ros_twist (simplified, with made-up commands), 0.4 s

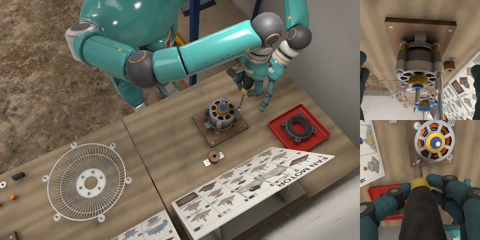R 548 31 255, 1 0 -100, -96 28 0, 15, tips 0 -17 145, 12 15 146, -12 16 146. L 527 108 133, -13 -56 -82, 97 -24 1, 126, tips 0 75 146, 12 -74 147, -12 -74 147. Base. Camera 762 -419 930, -36 30 -88, 68 73 -3

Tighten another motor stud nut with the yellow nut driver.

right_twist: {linear: {x: -0.004, y: -0.001, z: 0.001}, angular: {x: 0.01, y: 0.01, z: 1.37}}
right_gripper: {position: 0.000}
right_thumb: {thumb_x: 0.000, thumb_y: 0.000, thumb_z: 0.000}
right_index: {index_x: 0.000, index_y: 0.000, index_z: 0.000}
right_middle: {middle_x: 0.000, middle_y: 0.000, middle_z: 0.000}
left_twist: {linear: {x: 0.000, y: 0.000, z: 0.000}, angular: {x: 0.00, y: 0.00, z: 0.00}}
left_gripper: {position: 0.126}
left_thumb: {thumb_x: 0.000, thumb_y: 0.000, thumb_z: 0.000}
left_index: {index_x: 0.000, index_y: 0.000, index_z: 0.000}
left_middle: {middle_x: 0.000, middle_y: 0.000, middle_z: 0.000}
cmd_vel: {linear: {x: 0.000, y: 0.000}, angular: {z: 0.000}}
